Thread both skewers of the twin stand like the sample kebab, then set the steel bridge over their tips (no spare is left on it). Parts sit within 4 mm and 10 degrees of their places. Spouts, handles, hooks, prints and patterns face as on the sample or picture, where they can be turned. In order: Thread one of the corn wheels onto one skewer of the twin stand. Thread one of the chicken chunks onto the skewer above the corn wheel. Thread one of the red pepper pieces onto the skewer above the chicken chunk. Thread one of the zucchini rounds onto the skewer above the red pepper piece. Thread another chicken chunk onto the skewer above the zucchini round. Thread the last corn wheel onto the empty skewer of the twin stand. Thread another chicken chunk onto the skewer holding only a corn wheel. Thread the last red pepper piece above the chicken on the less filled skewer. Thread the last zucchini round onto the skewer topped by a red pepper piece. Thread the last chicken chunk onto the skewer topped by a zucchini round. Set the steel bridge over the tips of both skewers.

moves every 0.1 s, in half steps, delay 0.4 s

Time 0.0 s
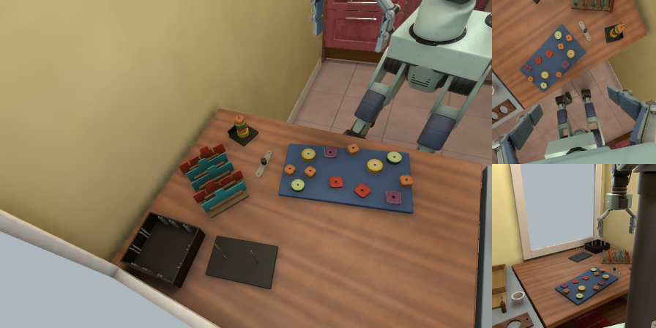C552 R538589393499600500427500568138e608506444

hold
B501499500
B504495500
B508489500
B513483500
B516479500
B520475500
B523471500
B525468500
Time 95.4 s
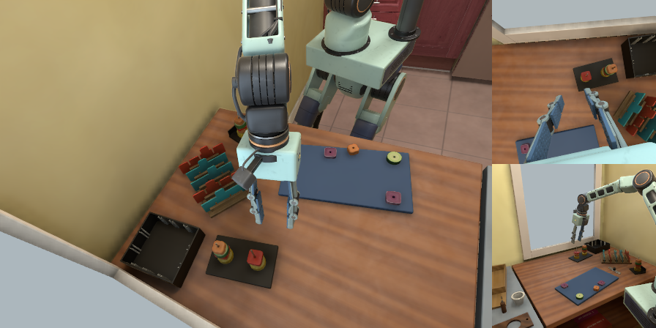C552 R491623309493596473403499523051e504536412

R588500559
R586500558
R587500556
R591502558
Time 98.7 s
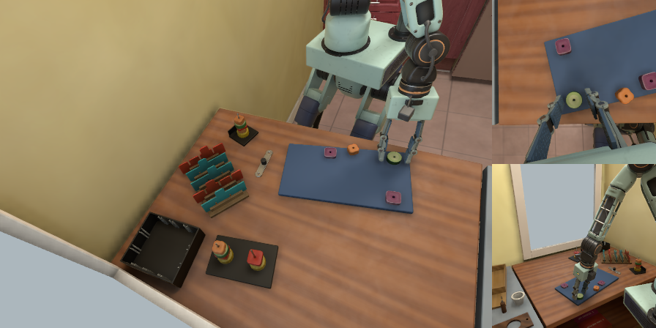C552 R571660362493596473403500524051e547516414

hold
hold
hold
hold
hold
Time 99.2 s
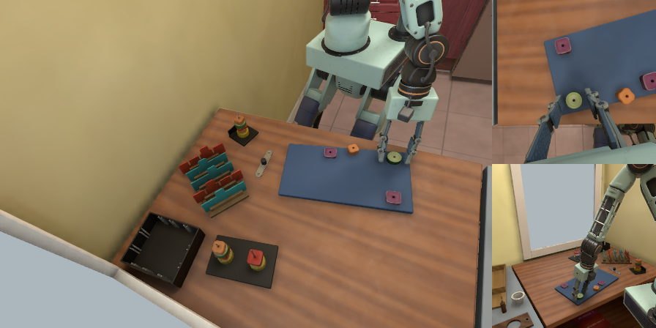C552 R571660362493596473403500524048e547517414

R500500500500500500496
hold
hold
hold
hold
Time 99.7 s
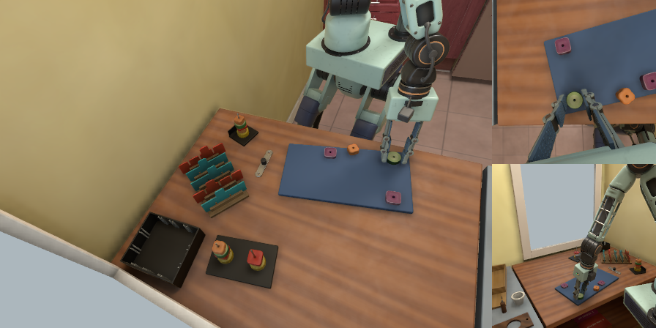C552 R571660362493596473403500524035e547517414

R500488500
R500474500
R498454499
R496436495
R481420485
R462412473
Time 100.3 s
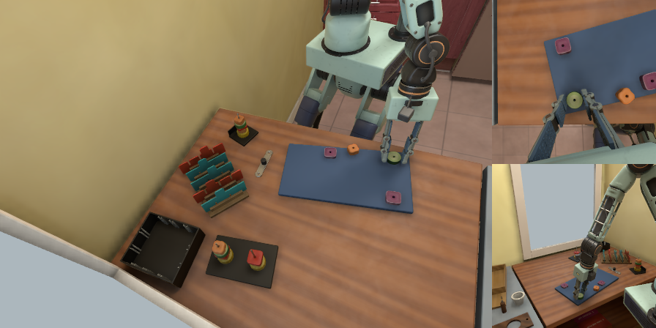C552 R571659362493596473403500524035e547516415

R442424460
R427440451
R417458444e461504506
R410470440e449512491
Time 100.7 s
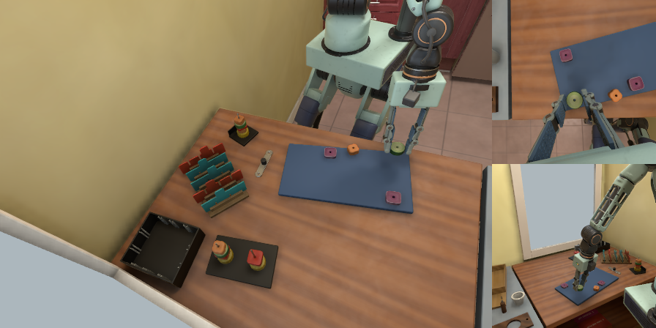C552 R569646361493596473403500524035e545511427

R407480438e445518481
R407486438497498501500e444522476
R409492439
R409496439
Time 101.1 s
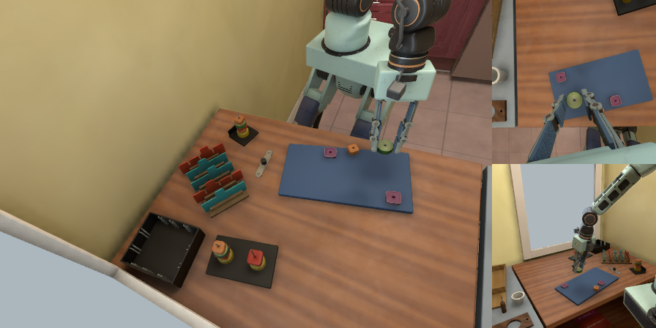C552 R554632351494596474403500524035e539509434

R407500438
R408502440
R410500440499500502500
R407500438e446548463
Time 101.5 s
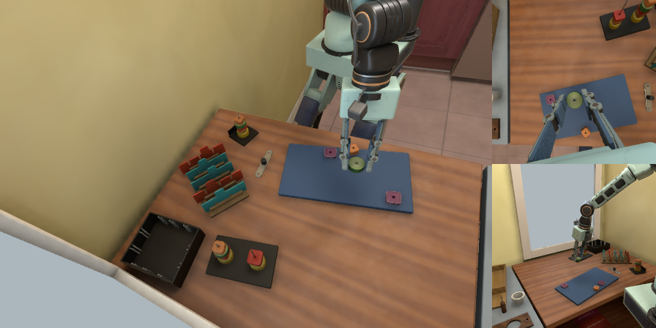C552 R534628337494596473403501523035e526514429

R408500436e447552464
R407500438
R410500440
R413500439
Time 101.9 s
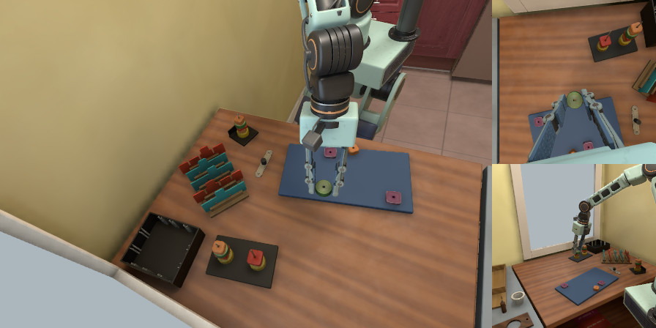C552 R513628324494596474403500523035e514523421

R418502442
R427500451
R441498459
R455498466
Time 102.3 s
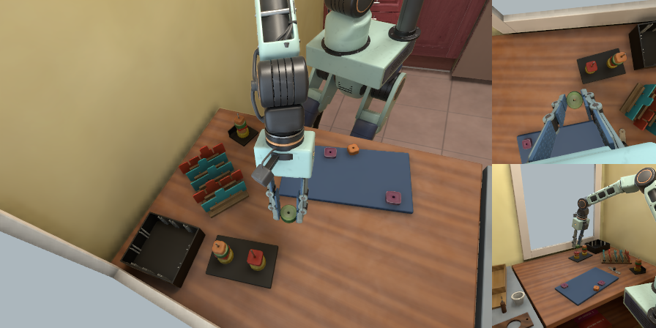C552 R493628310494596474403500523035e504535412

R469500478
R482500488499498502500
hold
R498500499
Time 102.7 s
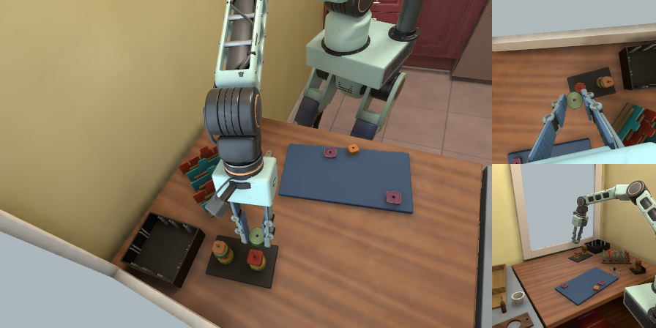C552 R477628300494596474403501523035e500548403

hold
R500500500
hold
hold
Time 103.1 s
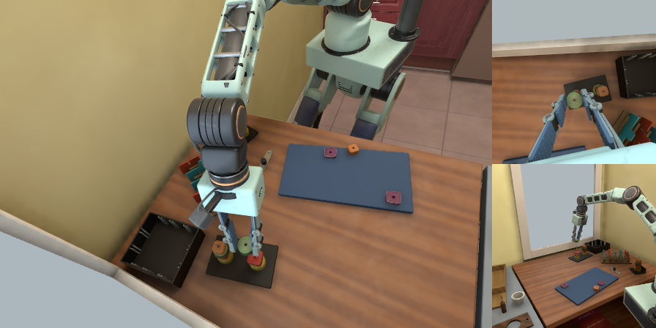C552 R472628296494596473403500523035e499553400

R502508501
R502520504
R503530507
R503534507e488508507
R503528502
R502520501
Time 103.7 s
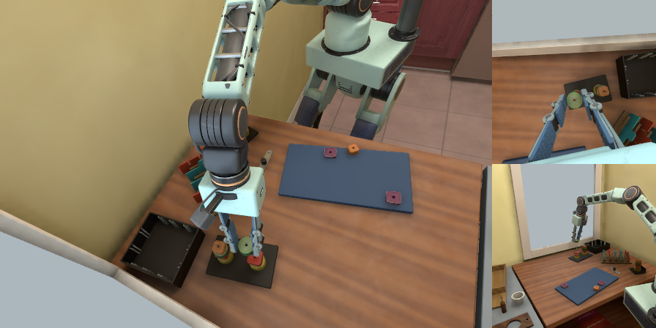C552 R473630296494596473403500523035e499553400

R500518500
R500524500
R500538500
R502552501
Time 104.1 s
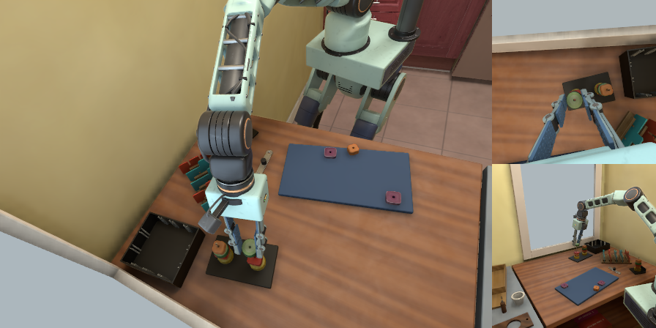C552 R473636297494596473403500523035e498554401

R502554501
R502546501
R501534503
R501524503
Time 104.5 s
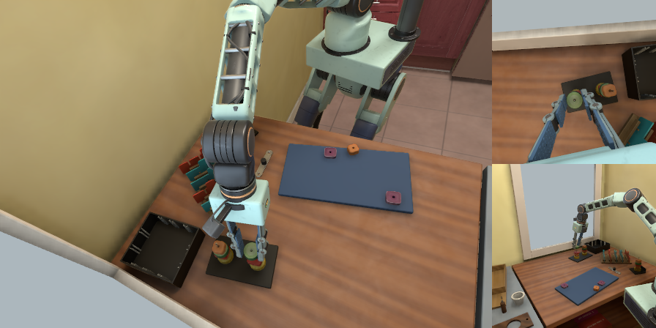C552 R473642297493596473403500523035e497556400

hold
hold
hold
R502504501
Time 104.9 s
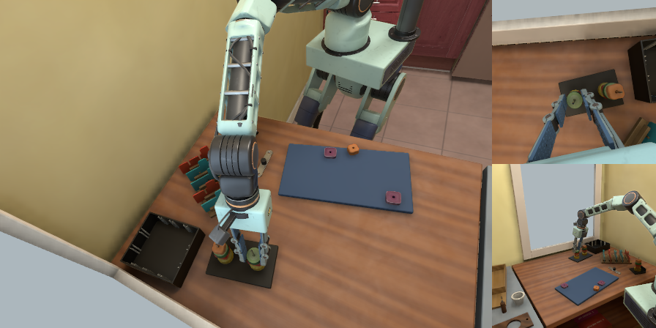C552 R473649297493596473403500523035e496559399

R502498501501500498511
hold
hold
R500498500
hold
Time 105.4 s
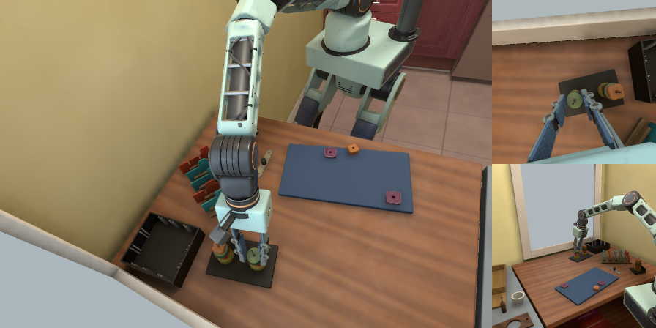C552 R473650297493596473403500523035e496559399

hold
hold
R500492500
R500478500
R500458500
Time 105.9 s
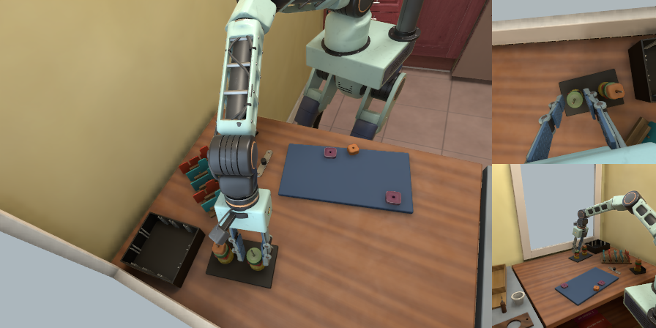C552 R473649297494596473403500523046e496559399

R500442500
R510434511
R522438521502504501496e509454527
R542454541502510501500
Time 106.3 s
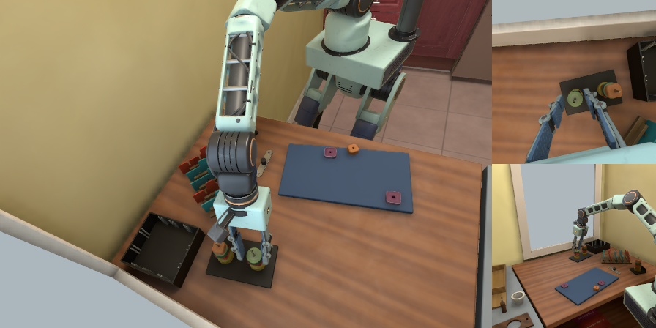C552 R473646297494596473403500523046e496558399

R556474560500516500500
R566488571501524498500
R568496575501530498500
R574500576501534498500
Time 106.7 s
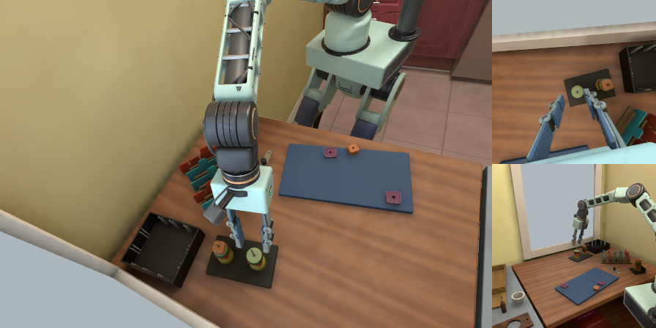C552 R476632301493596473403500525043e498550403

R573500575503534499500
R573500575503534499500e561448535
R573502575503534499500e561454535
R573500575501536498500e565456532
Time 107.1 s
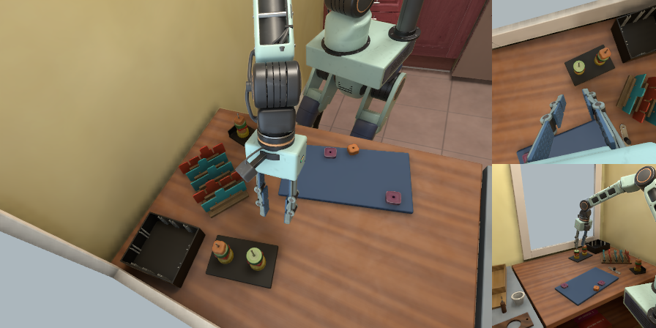C552 R491630316488596474410500543042e506532414

R574500574501536498500e565460532
R571500574503534499500e560468532
R573500575503534499500
R574500576503536499500
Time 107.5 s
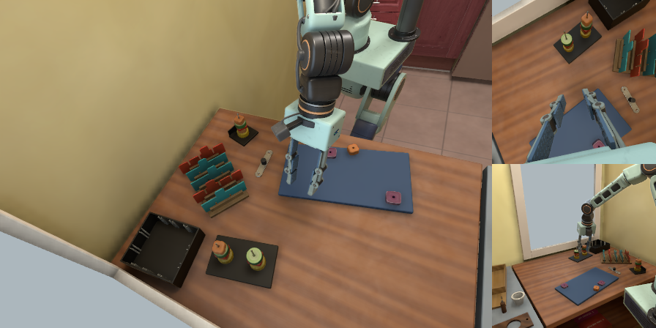C552 R507630333482596478424500565042e520519422

R573500575503536499500
R571508574503536499500
R569520570501534498500
R563540564501532498500
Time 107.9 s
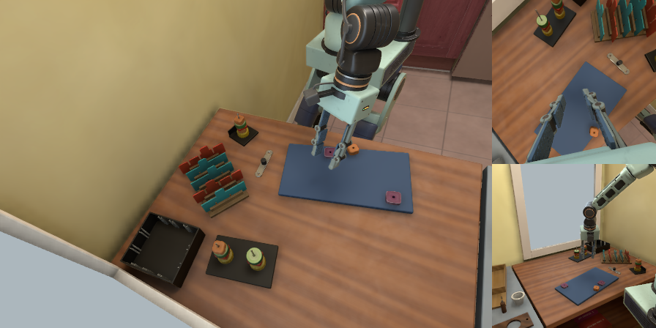C552 R523630349477596484444500583042e535511430

R554556554501528498500
R537570538503522499500
R520570520501512498500
R511562509501506498500
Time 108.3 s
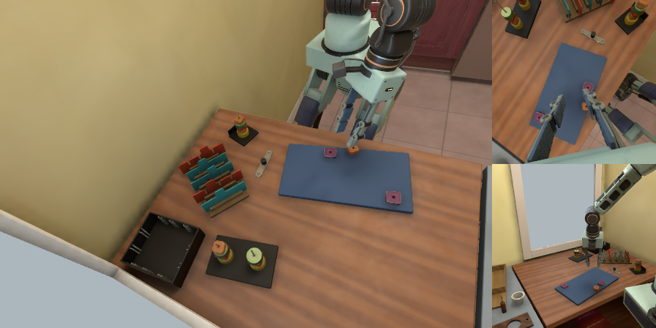C552 R539633365473596490467501594042e546508437

R504550505e484520451
R502534501
R500518500
R500508500
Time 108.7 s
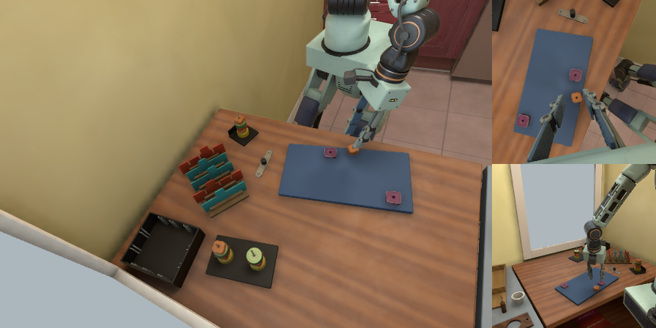C552 R546648372473596494480500598042e545510428

hold
R500500500
hold
hold
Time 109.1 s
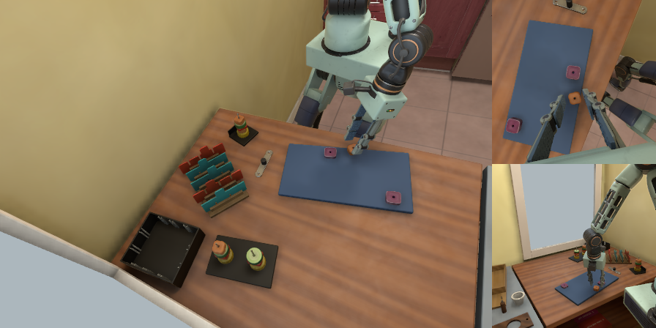C552 R546655373473596495481500598042e543514420

R500508500
R500516500
R500520500
R499522502
R500516500
R500510500
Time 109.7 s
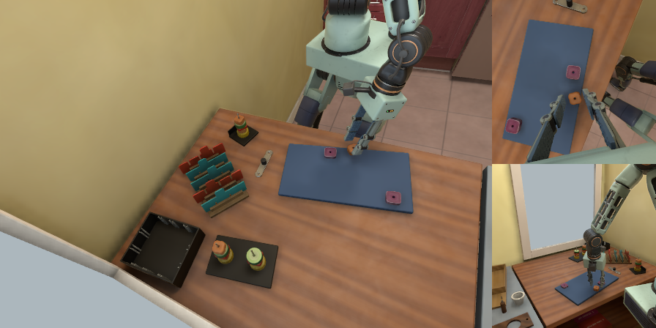C552 R546655373473596495481500598042e543514419

hold
R500502500
hold
R500500500500500500484
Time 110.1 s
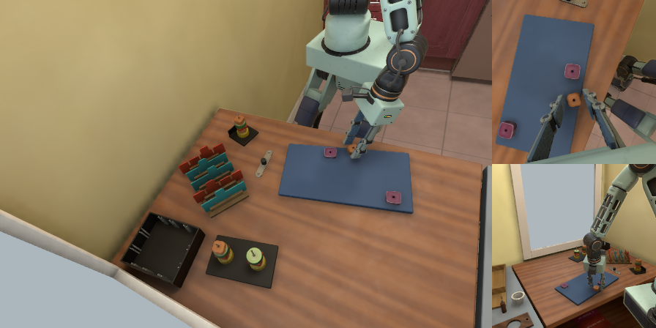C552 R546660373473596495481500598042e543516415

hold
hold
hold
hold
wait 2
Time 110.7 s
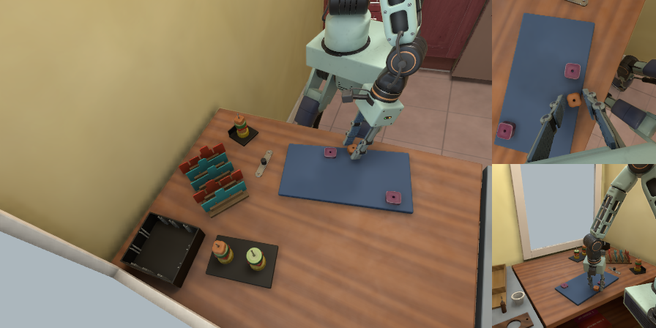C552 R546660373473596495481500598042e543517414

hold
hold
R500500500500500500497
hold
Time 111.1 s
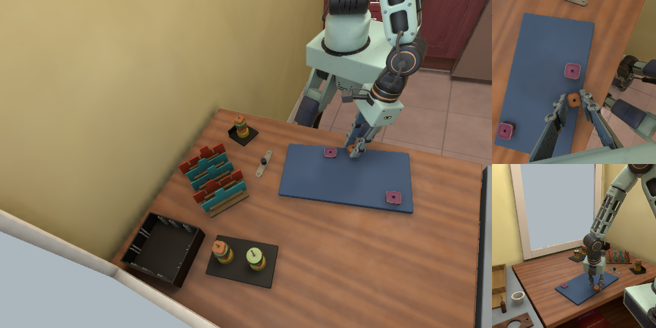C552 R546660373473596495481500598028e543517414

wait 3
R500492500
R500478500
R500460500
R496442495500498500500
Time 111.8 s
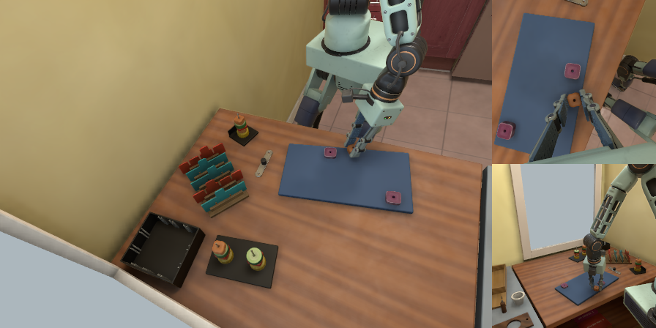C552 R546660373473596495481500598028e543517414

R486424484500492500500
R475418472500486500500
R459426457500478500500
R446440444500470500500
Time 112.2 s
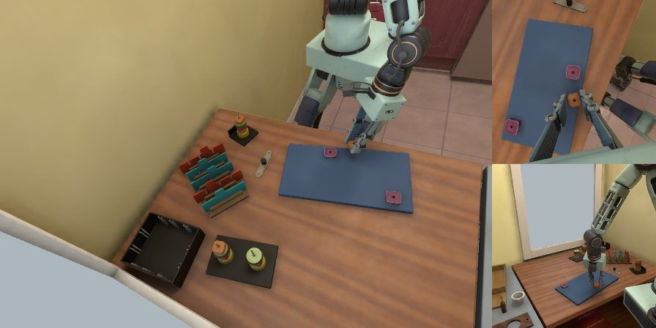C552 R546654373473596495480500598028e543514419

R439456437500466500500
R435468434500466500500
R431478430500464500500
R428484427500464500500e447518475
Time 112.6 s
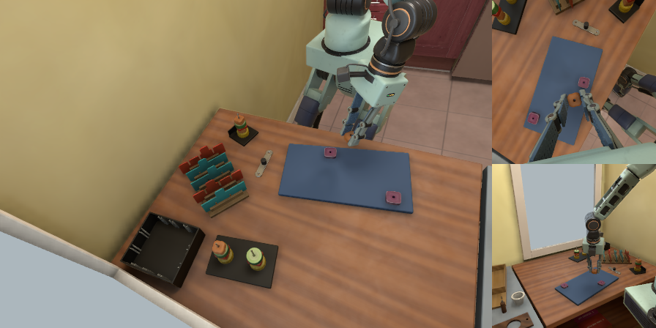C552 R539637365474596491467500595028e545509433

R429490426499464502500e439522473
R432494428499464502500
R432498428497464501500
R430500428497464501500
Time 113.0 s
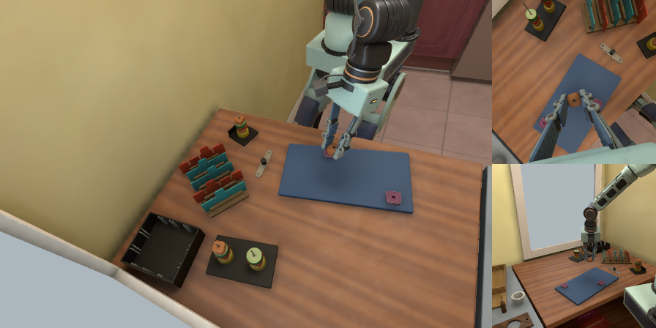C552 R524630351478596485444500583028e539510432

R430500428497464501500
R432500428499464502500
R432500428499466502500
R433500426497466501500e433564467
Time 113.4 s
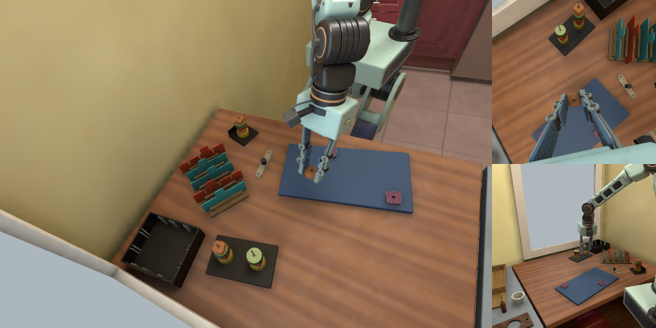C552 R509629335483596480424500565028e525516425

R431500427497466501500
R431500430497470501500
R440500435497478501500
R446500444499488502500
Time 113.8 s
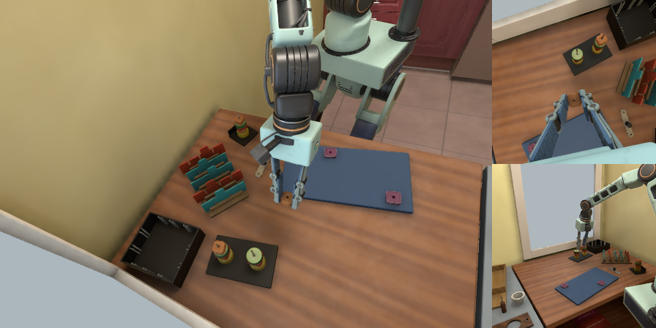C552 R494629319488596476410500543028e511526418

R455500452499494502500
R467500462
R477500476
R487498487
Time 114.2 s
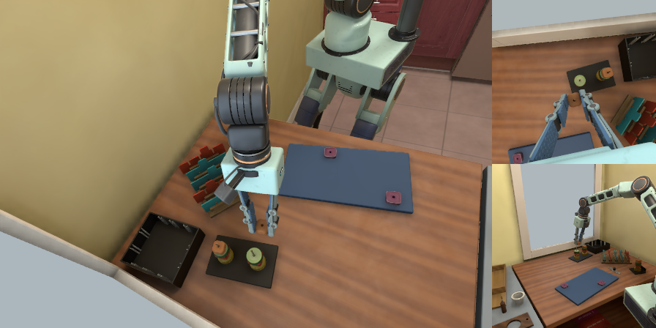C552 R480629305494596474403501525028e500542409

R493498493
hold
hold
hold
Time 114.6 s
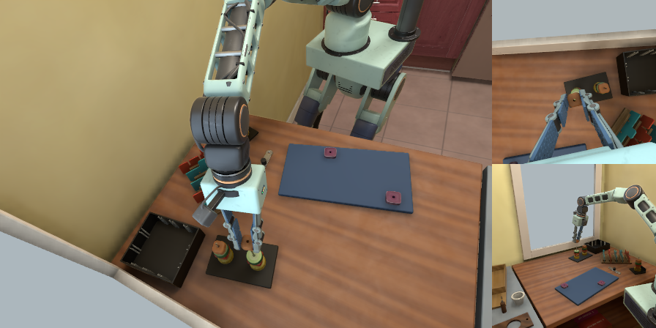C552 R473629298494596474403500523028e499552401

hold
R502508501
R503516502
R503526502
R503530502
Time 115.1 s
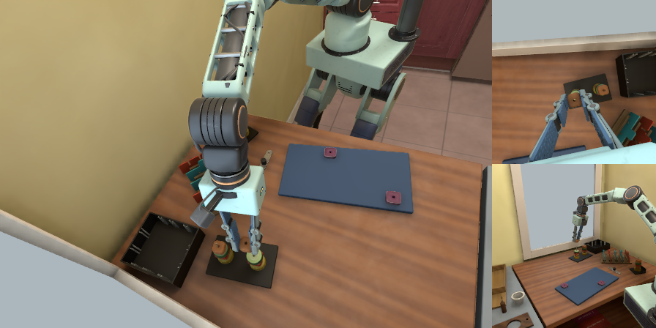C552 R472629297494596473403500523028e499553400

R502526501
R502520501
R500516500
R500518500
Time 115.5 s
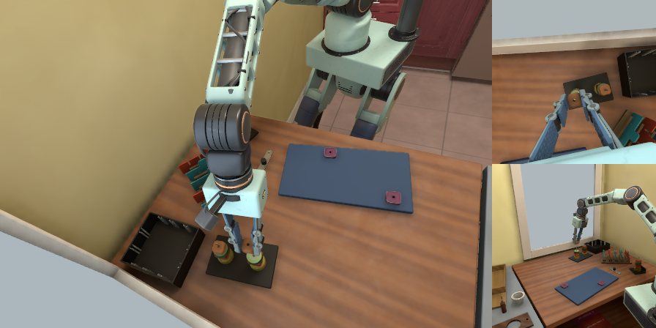C552 R473633297494596473403500523028e499553401

R500526500
R502538501
R502544501e489518498
R502540501
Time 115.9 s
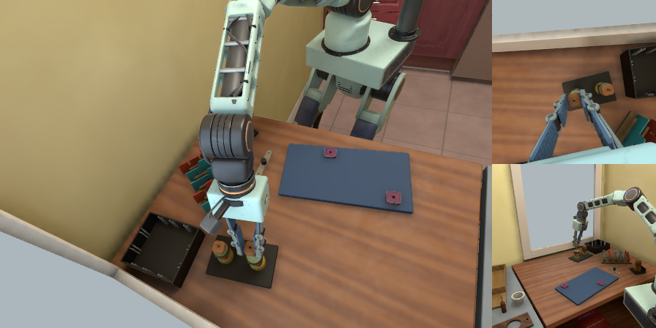C552 R473638297494596473403500523028e498554400

R502530501
R502520501
R502514501
hold
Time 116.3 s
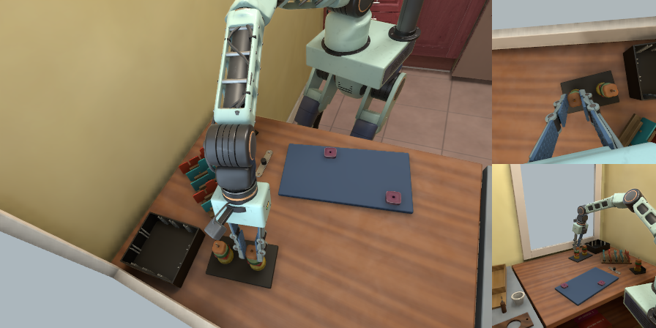C552 R473644297493596473403500523028e497556400

hold
R502506501
R502500501501500498511
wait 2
R500498500
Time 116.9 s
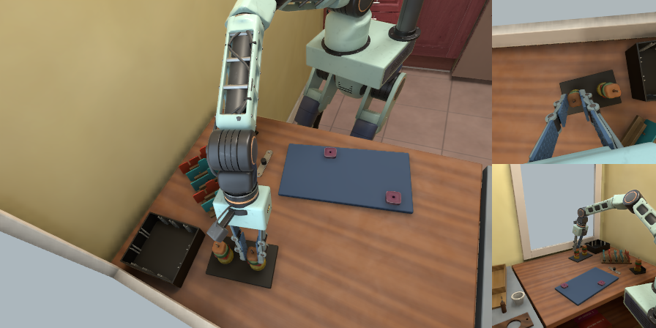C552 R473646297493596473403500523028e496558399

hold
hold
hold
R500490500
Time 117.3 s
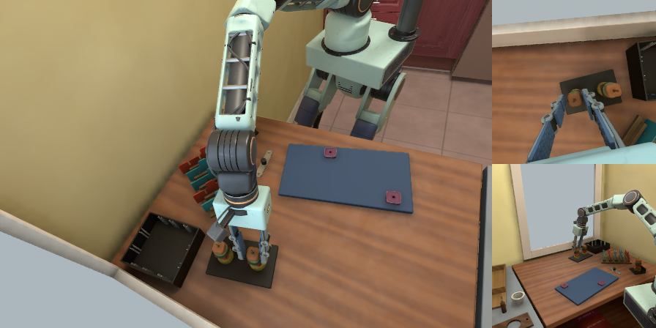C552 R473646297494596473403500523039e496558400

R500476500
R500458504
R500446514500500500495
R503450540500506500500
R506458561500516500500
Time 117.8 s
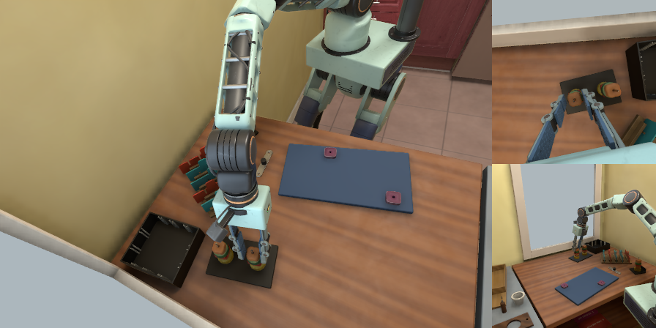C552 R473645297494596473403500523039e496557400

R505472570500526500500
R505484565503534499500
R506492561504536498500e518456535
R504494557501536498500
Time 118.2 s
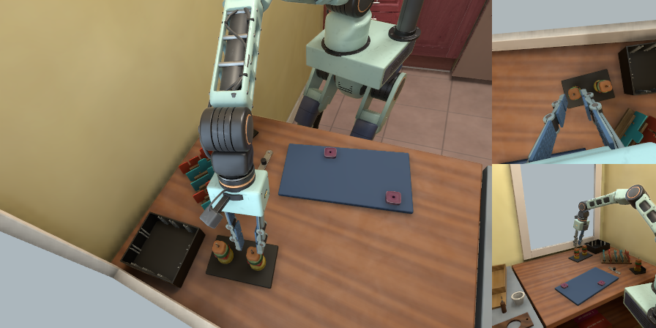C552 R473635301493596473403500525034e497550404

R504498557501538498500
R506498556501538498500
R506500556503536499500
R504500557503536499500
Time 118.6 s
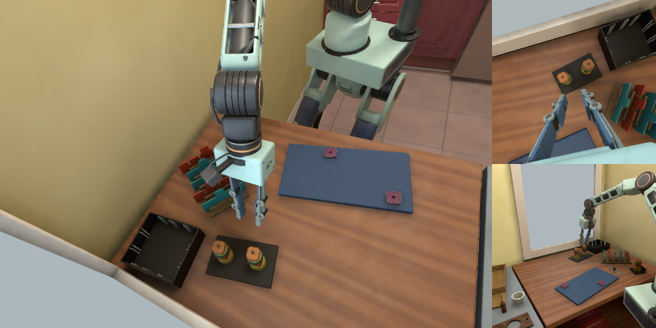C552 R475631316487596476411500547034e501536415

R504502557503538499500
R504502557501538498500
R505504558501538498500
R505506558503536499500
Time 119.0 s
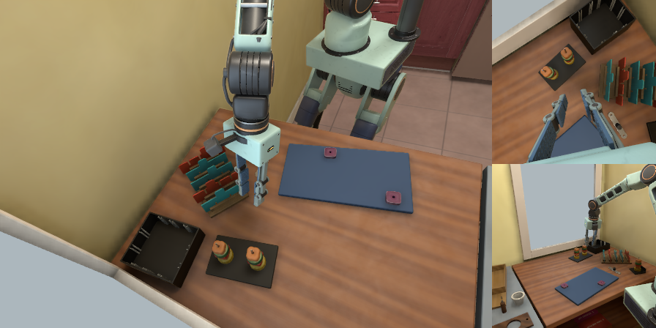C552 R476630328482596480428501569034e507528420

R506508556503536499500
R505510555501538498500
R504512557501538498500
R505516555503536499500e512490510
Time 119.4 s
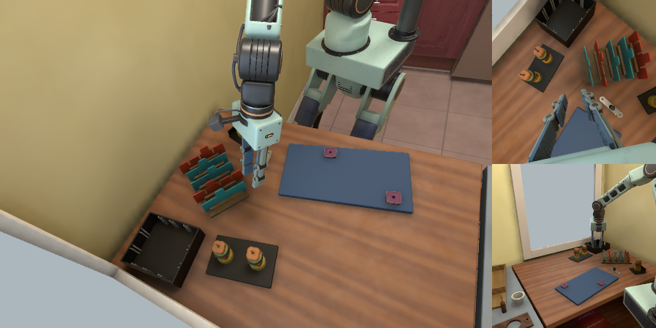C552 R477631341478596486451501587034e514521425

R506520554503538499500e507494507
R505522551501538498500
R506528549501538498500
R506536547503536499500
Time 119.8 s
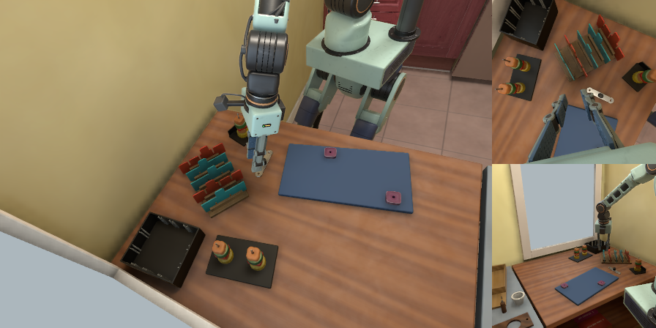C552 R478633353476597493477501597034e519517427

R503550543503532499500
R503560535500528500500
R503560525500518500500
R502552511
